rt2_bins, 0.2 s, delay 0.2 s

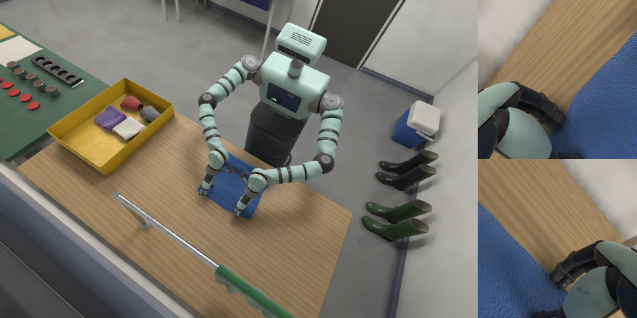R 690 -72 817, 1 0 -100, 100 -1 1, 38, tips 12 14 105, 18 64 105, 3 64 106. L 681 108 817, 0 0 -100, -100 1 0, 37, tips 12 -15 104, 18 -64 106, 3 -65 106. Base. Camera 1029 200 1832, -49 -20 -85, -53 84 10

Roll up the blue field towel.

0 128 128 127 128 128 128 136 128 128 128 128 128 128 128 128 128 128 128 127 128 128 128 137 128 128 128 128 128 128 128 128 128 128 128 128
